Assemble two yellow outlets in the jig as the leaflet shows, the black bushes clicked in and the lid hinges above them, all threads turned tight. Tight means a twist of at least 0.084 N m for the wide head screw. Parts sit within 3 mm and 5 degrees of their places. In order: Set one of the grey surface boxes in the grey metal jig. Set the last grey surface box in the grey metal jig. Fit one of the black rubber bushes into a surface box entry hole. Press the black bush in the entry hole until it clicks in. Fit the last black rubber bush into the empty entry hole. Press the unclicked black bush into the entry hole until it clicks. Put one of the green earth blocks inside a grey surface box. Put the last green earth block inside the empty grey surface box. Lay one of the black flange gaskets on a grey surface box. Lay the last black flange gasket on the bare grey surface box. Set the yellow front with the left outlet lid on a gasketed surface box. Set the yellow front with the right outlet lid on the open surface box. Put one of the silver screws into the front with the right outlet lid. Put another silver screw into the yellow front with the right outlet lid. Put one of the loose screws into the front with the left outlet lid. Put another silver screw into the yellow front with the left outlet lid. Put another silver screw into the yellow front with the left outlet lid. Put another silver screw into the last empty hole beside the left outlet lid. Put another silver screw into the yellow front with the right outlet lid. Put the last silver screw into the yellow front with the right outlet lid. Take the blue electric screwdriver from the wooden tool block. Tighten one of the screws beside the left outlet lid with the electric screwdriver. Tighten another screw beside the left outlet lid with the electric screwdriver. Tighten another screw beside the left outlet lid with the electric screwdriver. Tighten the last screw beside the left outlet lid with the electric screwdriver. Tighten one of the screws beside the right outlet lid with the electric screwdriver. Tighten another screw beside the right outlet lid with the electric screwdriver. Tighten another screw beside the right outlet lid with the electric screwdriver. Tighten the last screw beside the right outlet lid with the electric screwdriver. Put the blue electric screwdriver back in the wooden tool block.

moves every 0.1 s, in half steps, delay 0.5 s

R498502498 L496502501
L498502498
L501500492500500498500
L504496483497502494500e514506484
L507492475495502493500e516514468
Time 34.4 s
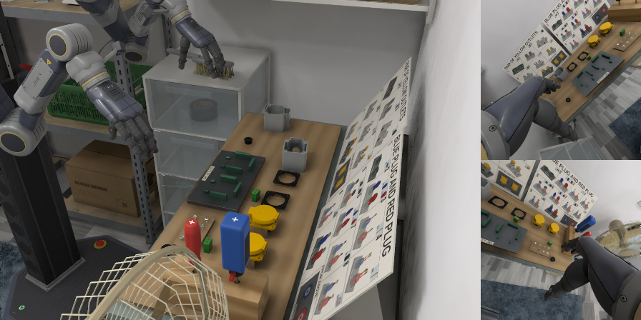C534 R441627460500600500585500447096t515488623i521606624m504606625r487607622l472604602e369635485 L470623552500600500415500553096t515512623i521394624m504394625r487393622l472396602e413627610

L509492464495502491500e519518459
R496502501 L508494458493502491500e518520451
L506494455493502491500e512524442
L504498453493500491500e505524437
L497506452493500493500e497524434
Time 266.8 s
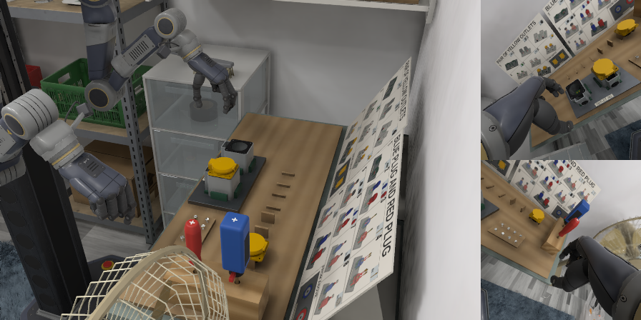C534 R440641415500600500594500466026t515518624i515575625m506543574r490541566l479539560e366639455 L481638525500600500406500533064t515493624i524414626m506413626r491460566l479461559e402640549

L520516418500524500500
L522518411499524498500
L521518407499526498500
L520518405497526499500
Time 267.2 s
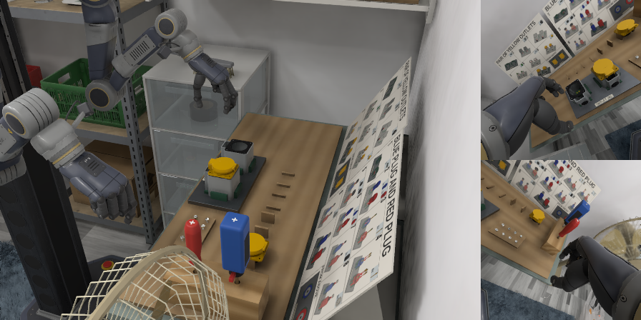C534 R440641415500600500594500467026t515518624i515575625m506543574r490541566l479539560e366639455 L482639522499600500407500537067t515494624i524412625m506412625r491460566l479461559e405640550

L521518407498526501500
L521518409500526500500
L522518407499526498500
L522518407497526499500
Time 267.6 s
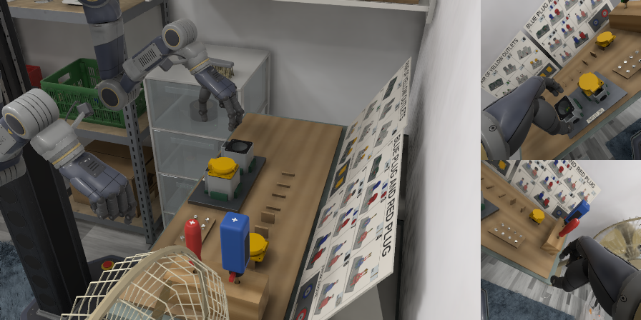C534 R440641415500600500594500467026t515518624i515575625m506543574r490541566l479539560e366639455 L487642504500600500415499553070t515495624i524411625m506411625r491460566l479461559e416640551

L521516407497526499500
L521516407497526499500
L521518407497528499500
L522518407497528499500
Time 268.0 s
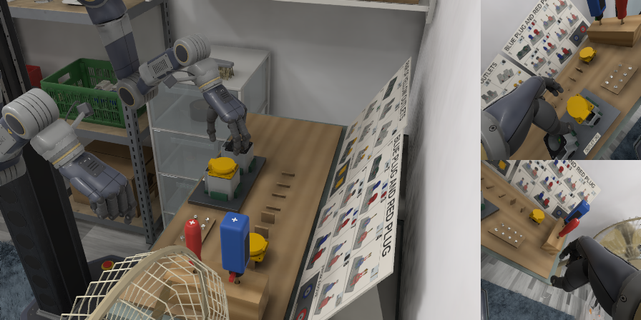C534 R440641415500600500594500467026t515518624i515575625m506543574r490541566l479539560e366639455 L493647480500600501429499571070t515495624i524411625m506411625r491460566l479461559e431637548

L522516407497526499500
L522516407497526499500
L521518409498526501500
L518522419498524501500
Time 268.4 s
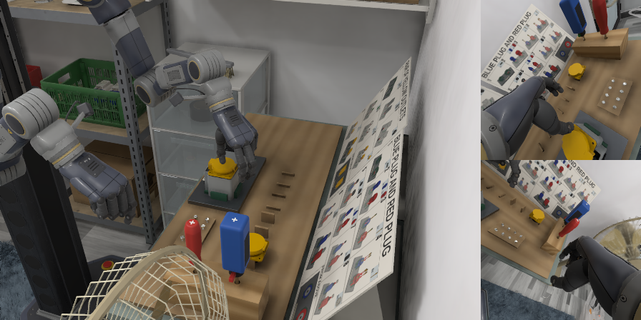C534 R440641415500600500594500467026t515518624i515575625m506543574r490541566l479539560e366639455 L498650459500600501445499584070t515495624i524411625m506411625r491460566l479461559e445631540

L515528434497518499500
L509530462497510499500
L503530489497504499500
L501522502
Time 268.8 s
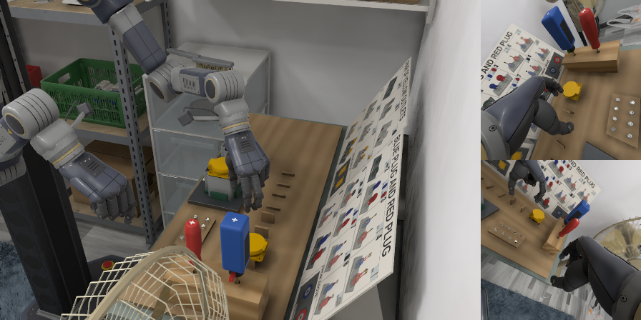C534 R440641415500600500594500467026t515518624i515575625m506543574r490541566l479539560e366639455 L502654441500600501461499592070t515495624i524411625m506411625r491460566l479461559e456620527

L499512503
L499506503
hold
hold
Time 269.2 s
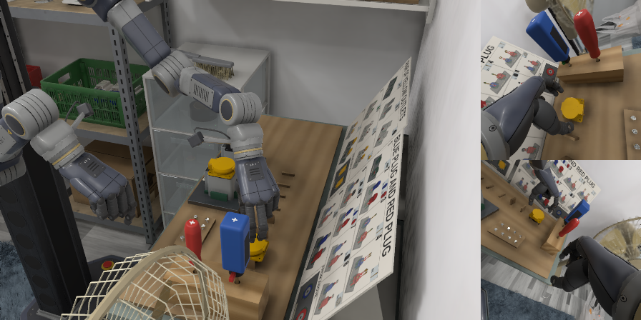C534 R440641415500600500594500467026t515518624i515575625m506543574r490541566l479539560e366639455 L505660428500600501472499596070t515495624i524411625m506411625r491460566l479461559e458614519

hold
L502512499
L503524497
L503528497
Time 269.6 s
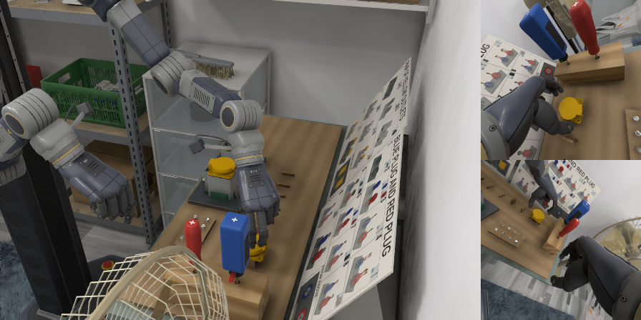C534 R440641415500600500594500467026t515518624i515575625m506543574r490541566l479539560e366639455 L505662429500600500472500596070t515495624i524411625m506411625r491460566l479461559e458614519

L502528499
L498526501
L499522503
L499514503
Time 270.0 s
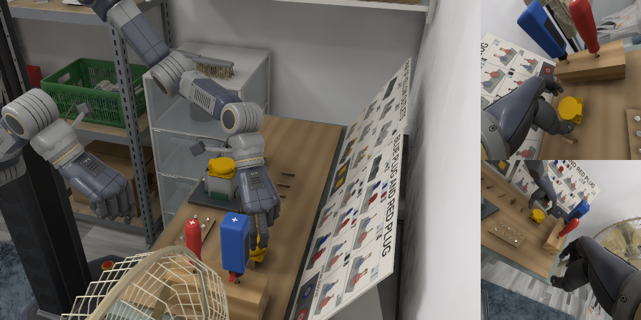C534 R440641415500600500594500467026t515518624i515575625m506543574r490541566l479539560e366639455 L506665428500600500472500596070t515495624i524411625m506411625r491460566l479461559e457614518

hold
hold
hold
Lt500490500i500510500m500509500
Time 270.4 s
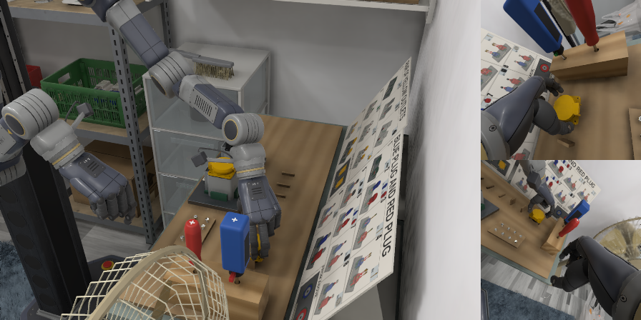C534 R440641415500600500594500467026t515518624i515575625m506543574r490541566l479539560e366639455 L506670428500600500472500596070t515495624i524411625m506411625r491460566l479461559e457614517

Lt500487500i500513500m500512500
Lt500498500i500502500m500504500
Lt500496500i499501500m500500501l500500499
Lt501491500i499503500m500501500r500500497l500500497
Li499505500
Lt501491499i500506500m500504499r500500497l501500497
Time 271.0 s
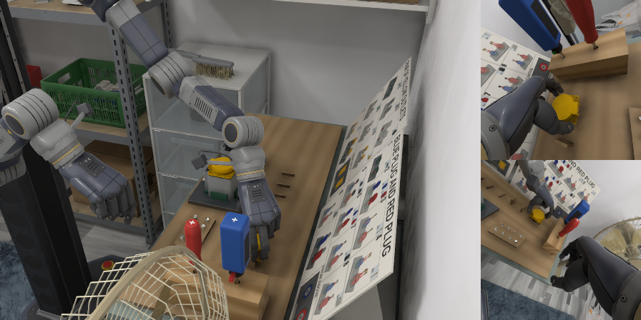C534 R440641415500600500594500467026t515518624i515575625m506543574r490541566l479539560e366639455 L506671428500600500472500596060t515491624i524416625m506416625r491460566l479461559e457614517

Lt500492499i500507500m500505499r499500497l501499498
Ll500499498
Lr500500497l500500498
Ll500500498
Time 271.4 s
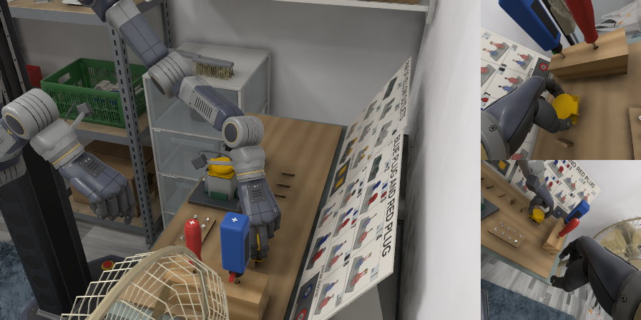C534 R440641415500600500594500467026t515518624i515575625m506543574r490541566l479539560e366639455 L506671428500600500472500596053t515486625i524418625m506418625r491460563l479461557e457614517

L499490503t501491499m500503499r500499497l500499498
L499472503
L499454503
L499448503m500503500r500499499l500499498
L499444515e515496520
L496440539
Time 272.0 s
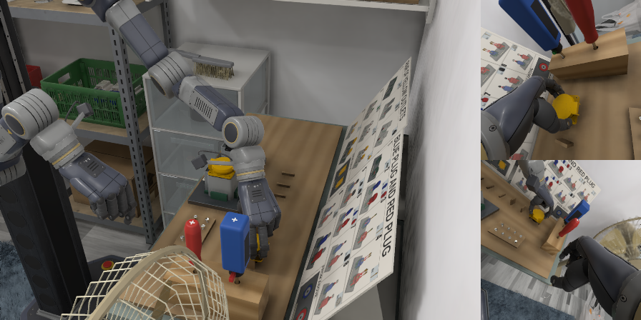C534 R440641415500600500594500467026t515518624i515575625m506543574r490541566l479539560e366639455 L506670428500600500472500596052t515487624i524419626m506419625r491460559l479460553e457614517

L493440563r499499499
L492442572498502501500
L491448576
L493454582
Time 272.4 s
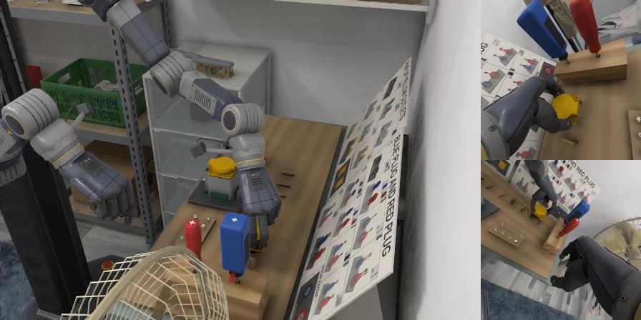C534 R440641415500600500594500467026t515518624i515575625m506543574r490541566l479539560e366639455 L506660428500600500472500596053t515487624i524419626m506419625r490459557l478459551e459614520

L492466587
L491478591
L490488594
L491496595
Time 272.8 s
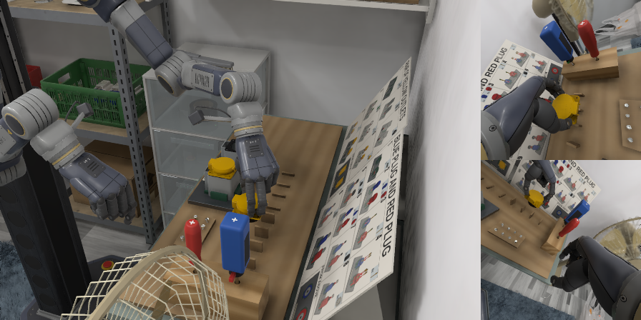C534 R440641415500600500594500467026t515518624i515575625m506543574r490541566l479539560e366639455 L505647441501600499472501596052t515487624i524419626m506419625r490458556l478458551e458619531

L491502595
L491502595
L491504595
L491508595
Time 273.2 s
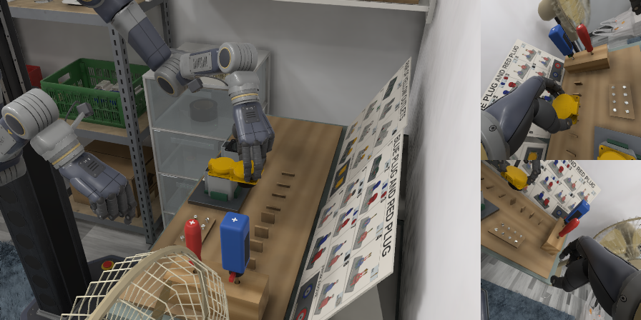C534 R440641415500600500594500467026t515518624i515575625m506543574r490541566l479539560e366639455 L503640463501600499472501596052t515487624i524419626m506419625r490458556l478458551e454625542

L490512594
L490516594
L491520589
L491524583
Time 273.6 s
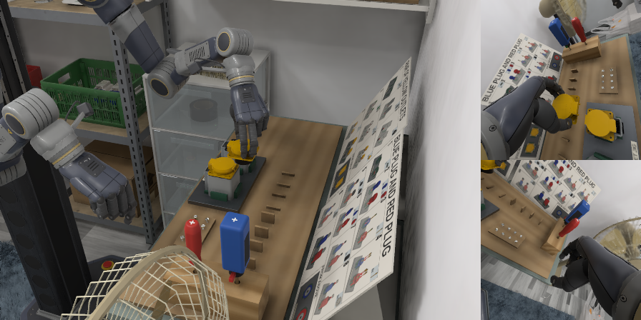C534 R440641415500600500594500467026t515518624i515575625m506543574r490541566l479539560e366639455 L501640481501600499472501596052t515487624i524419626m506419625r490458556l478458551e446631551

L493528563
L496532533
L497528509
L498518501
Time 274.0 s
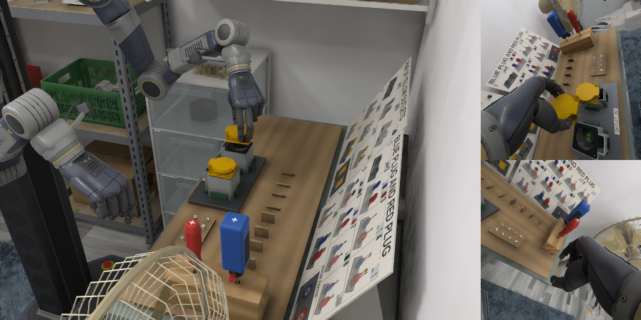C534 R440641415500600500594500467026t515518624i515575625m506543574r490541566l479539560e366639455 L499643505500600499473501596052t515487624i524419626m506419625r490458556l478458551e436635556

hold
L498502501
L498502501
hold
